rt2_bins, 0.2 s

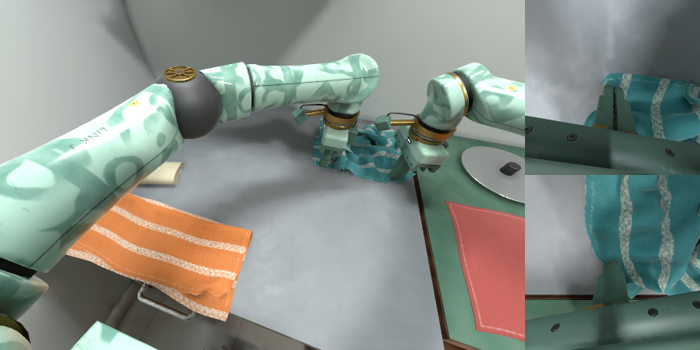R 638 -184 794, 0 0 -100, 98 22 0, 0. L 632 -13 794, 0 1 -100, 100 2 0, 2. Base. Head 18 50. Camera 229 24 1179, 61 20 -77, 31 -95 0

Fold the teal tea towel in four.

0 129 128 133 128 128 128 248 128 128 128 128 128 128 245 128 128 128 128 128
